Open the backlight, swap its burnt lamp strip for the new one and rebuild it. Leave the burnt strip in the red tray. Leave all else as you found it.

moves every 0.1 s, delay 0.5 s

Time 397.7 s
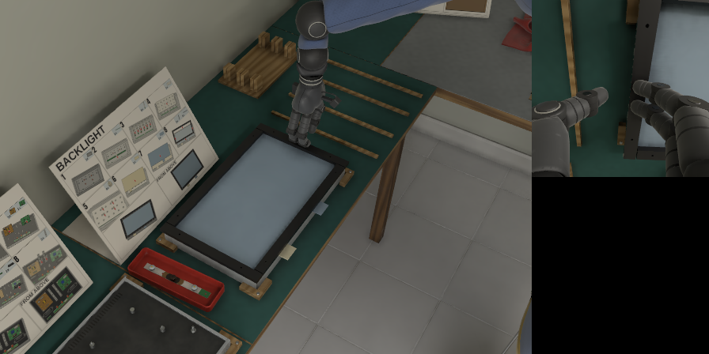C547 R532808572500600499447499415032t500472677i515526677m485526677e633684575

R500496499t500496500i500502499m500502499e496497499
R500489499t500488500i500511499m500511500
R500477498t500480500i500519500m500519500
R505465496t500475500i500525500m500525500
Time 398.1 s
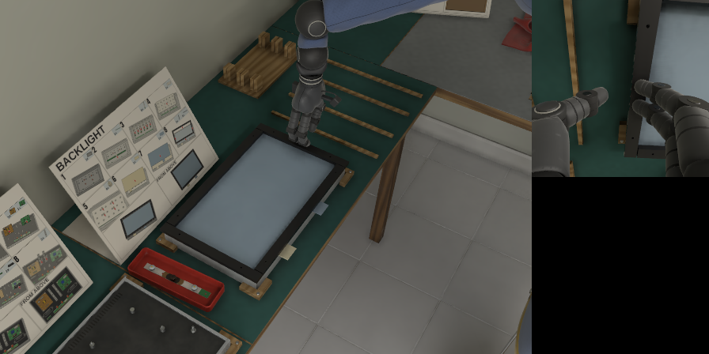C547 R532808572500600500447500415034t500472677i515528679m485528679e634683575

R510456492t500477500i500524500m500524500
R522455485
R534459478
R543465472499500499500
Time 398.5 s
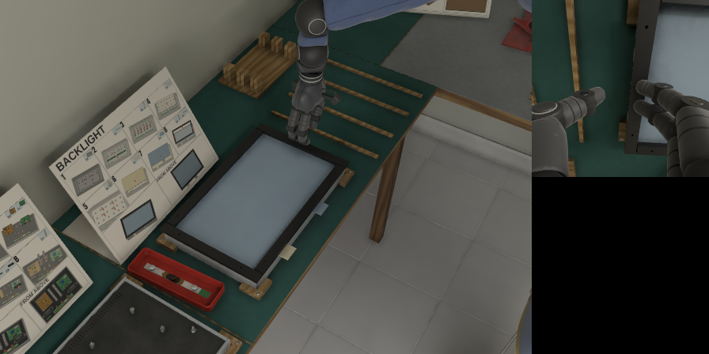C547 R532805572500600501446501416047t500464677i515534678m485534678e633681575

R546470470
R544475471e532472506
R540477474e525458503
R531481479e518461501
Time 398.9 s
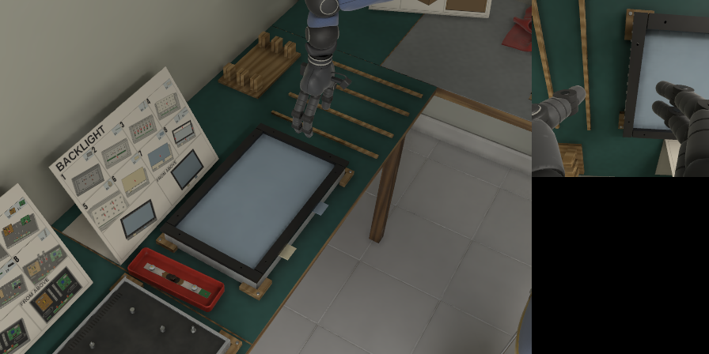C547 R538788568500600501447501416097t500439677i515559678m485559679e640674578

R523487484e513474500
R512492491e506486500
hold
hold
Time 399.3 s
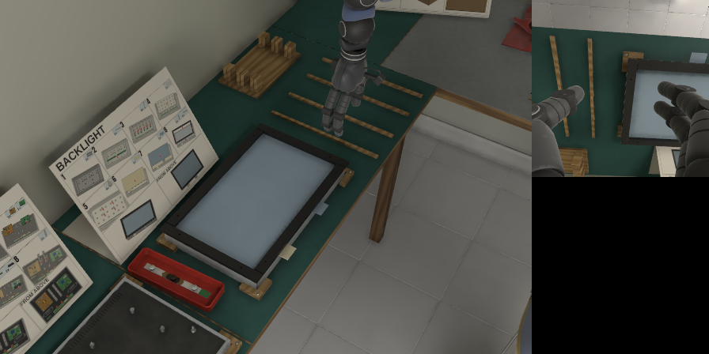C547 R556777557499600502447501415100t500438677i515561678m485560678e656667581

hold
hold
R501498498
hold
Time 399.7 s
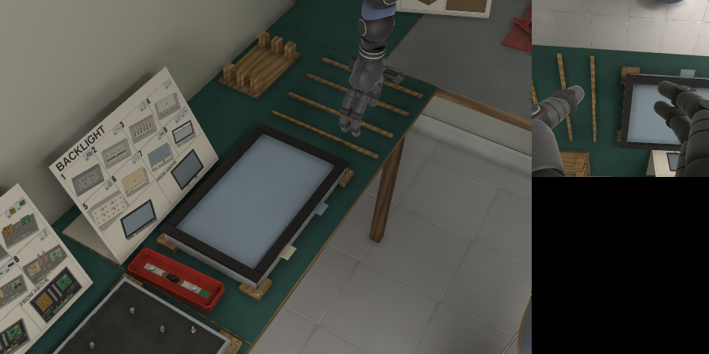C547 R564772552500600501447501415100t500438677i515561678m485560678e662654581

hold
hold
hold
hold
hold
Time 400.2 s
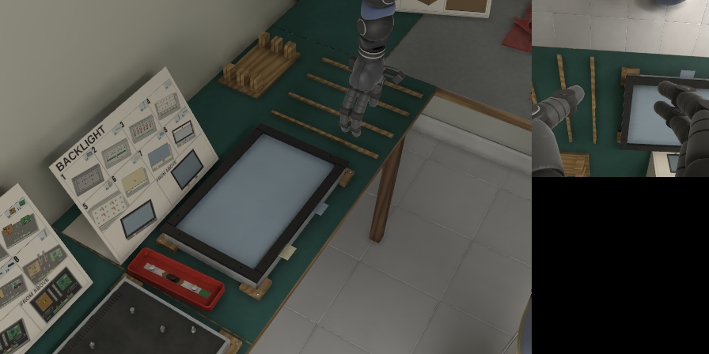C547 R564772552501600501447501415100t500438677i515561678m485560678e662654581

hold
hold
hold
hold
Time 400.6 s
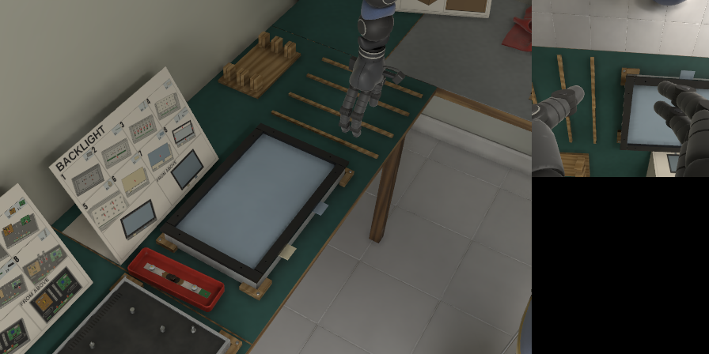C547 R564772552501600501447501415100t500438677i515561678m485560678e662654581

hold
hold
hold
hold
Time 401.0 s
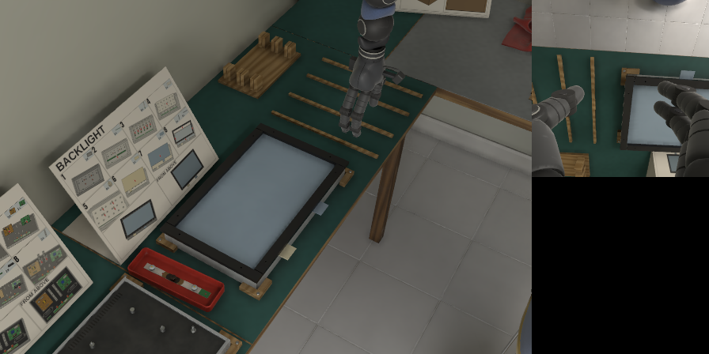C547 R564772552501600501447501415100t500438677i515561678m485560678e662654581

done
